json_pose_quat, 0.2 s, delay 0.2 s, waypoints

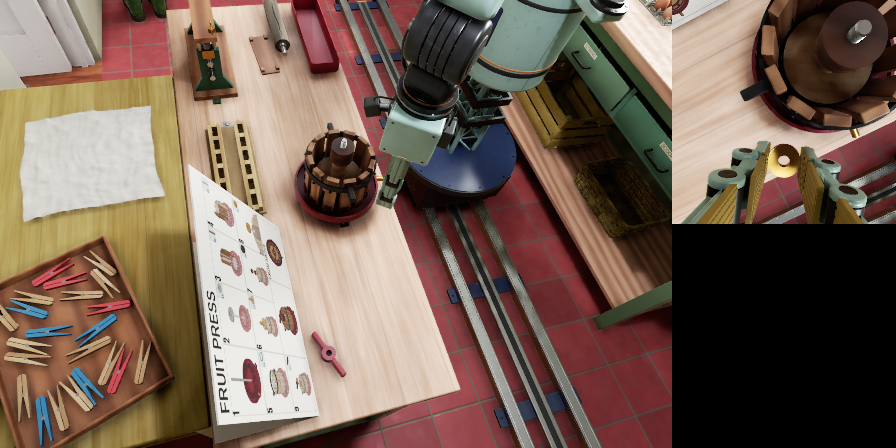R 598 532 131, 1 1 -100, -56 -83 -1, 31. Camera 889 944 816, -21 -45 -87, -96 25 11
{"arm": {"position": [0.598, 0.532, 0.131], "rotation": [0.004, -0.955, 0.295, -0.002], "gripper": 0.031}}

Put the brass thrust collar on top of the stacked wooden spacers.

{"arm": {"position": [0.631, 0.492, 0.206], "rotation": [-0.001, -0.935, 0.356, -0.003], "gripper": 0.022}}
